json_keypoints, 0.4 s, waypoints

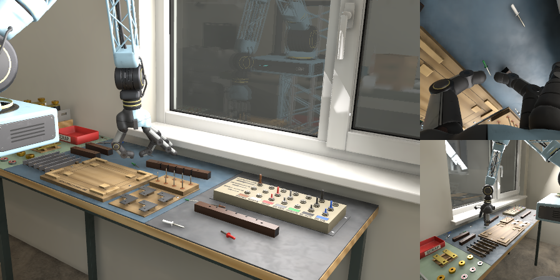R 607 46 37, 11 2 -99, 75 -65 7, 15, tips 0 -20 158, 30 125 157, 0 18 160, -30 123 158. Camera -449 -945 509, 80 53 -27, 55 -83 2
{"arm": {"points": [593.8, 43.9, 156.3, 593.5, 57.4, 35.8, 619.6, 34.7, 38.2], "thumb": [0.0, -19.9, 158.0], "index": [30.3, 124.8, 156.7], "middle": [0.0, 18.0, 160.5], "ring": [-30.3, 123.3, 158.3]}}

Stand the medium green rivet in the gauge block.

{"arm": {"points": [598.5, 61.5, 136.1, 598.0, 75.2, 15.6, 624.3, 51.9, 18.0], "thumb": [0.0, -19.8, 158.0], "index": [30.3, 124.5, 157.0], "middle": [0.0, 18.1, 160.4], "ring": [-30.3, 125.8, 155.8]}}
